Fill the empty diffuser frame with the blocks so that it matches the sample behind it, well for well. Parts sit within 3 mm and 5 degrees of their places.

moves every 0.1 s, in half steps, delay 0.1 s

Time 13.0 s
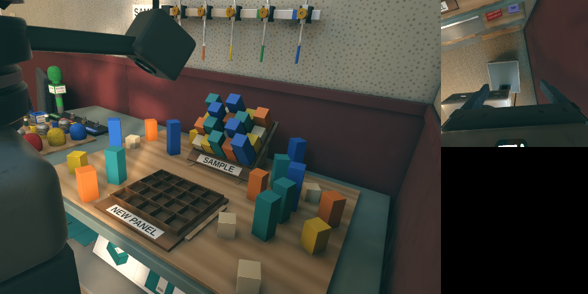C522 R475538271500600500573500432110e401441244

hold
B504500501
B513500504
B526500509
B538501514
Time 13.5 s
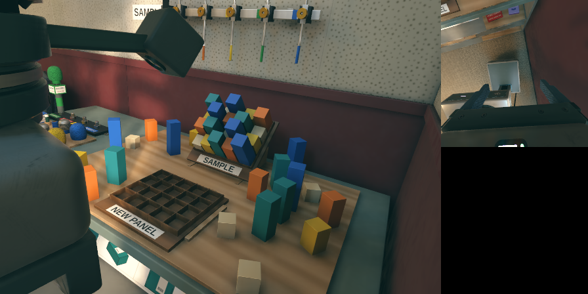C522 R477538274500600500574500433110e402441246

B549501518
B557501520
B563501520
B565501522
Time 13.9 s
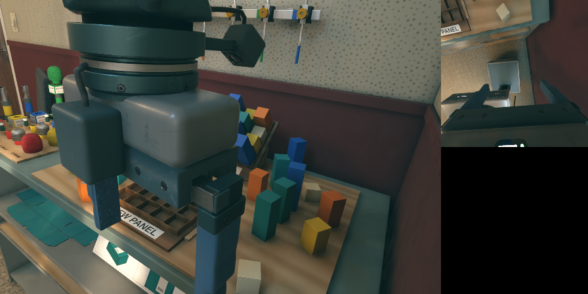C522 R490538295500600500577500437110e415441261

B565501522
B562501522
B556501520
B547501516
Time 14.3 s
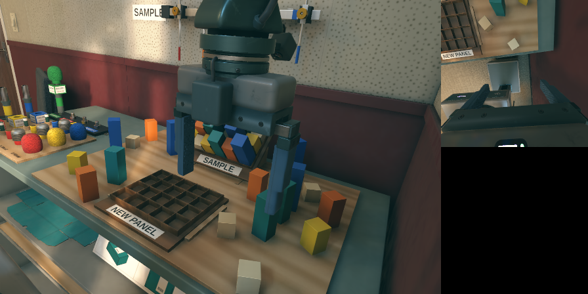C522 R504538322500600500581500442110e431441283

B536501512
B524501508
B512500503
hold
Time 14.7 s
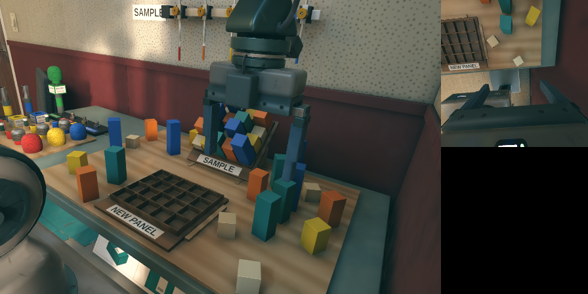C522 R510538336500600500583500445110e441441297

hold
hold
hold
R506526501500492500481
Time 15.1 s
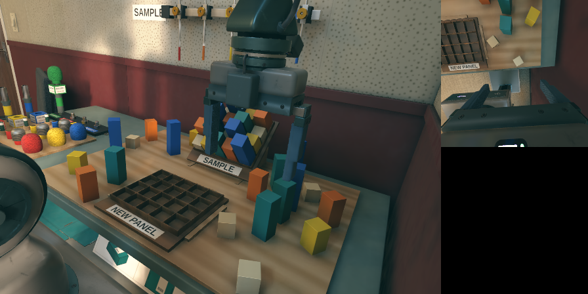C522 R510538336500600500583500444110e441441298

R510554500500482500463
R516584501500472500500
R517602500500466500481
R517612500500464500500
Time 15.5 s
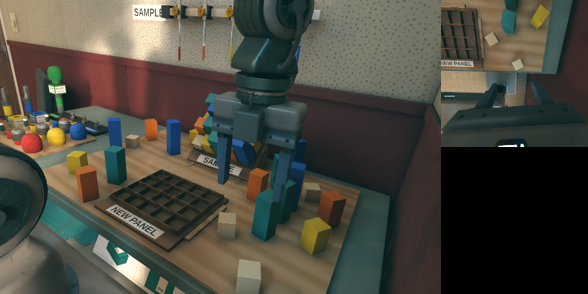C522 R513551336500600500591500457059e446441306

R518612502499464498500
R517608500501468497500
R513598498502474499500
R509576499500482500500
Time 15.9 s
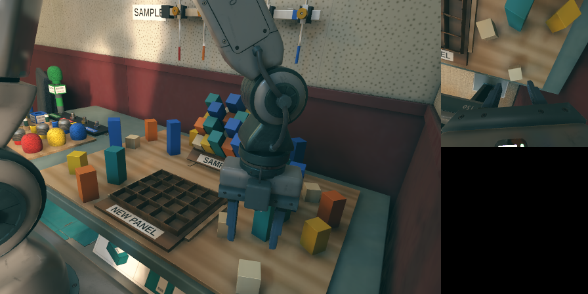C522 R516575336500600500598500480054e461445327

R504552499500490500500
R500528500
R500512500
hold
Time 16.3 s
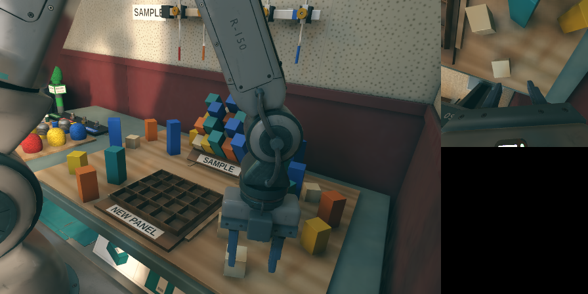C522 R517585336500600500599500487054e472450334

hold
hold
R491488511
R484478526
R473482542500502500500
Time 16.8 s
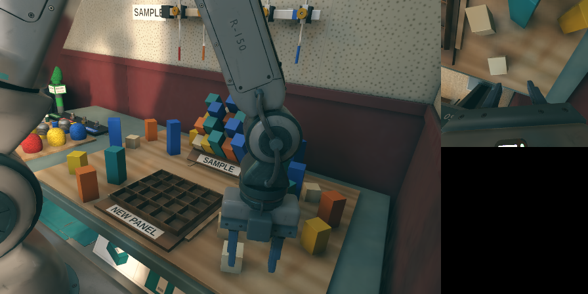C522 R517584337500600500599500487054e471450334

R471494549500504500500
R477510540
R485518525
R494516509
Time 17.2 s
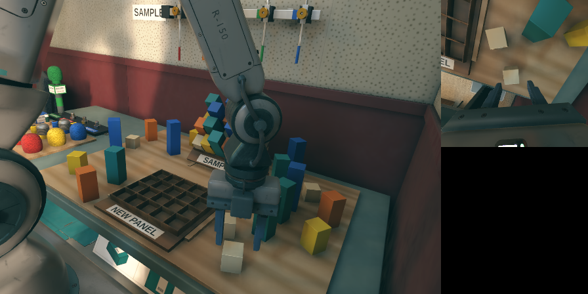C522 R511583346500600500599500485054e466449336

R499508503
hold
hold
hold
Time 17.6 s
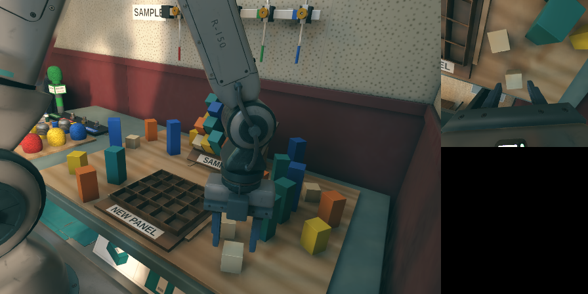C522 R510585347500600500599500485054e467450337

R499516506
R501530512
R501536509
R501530502
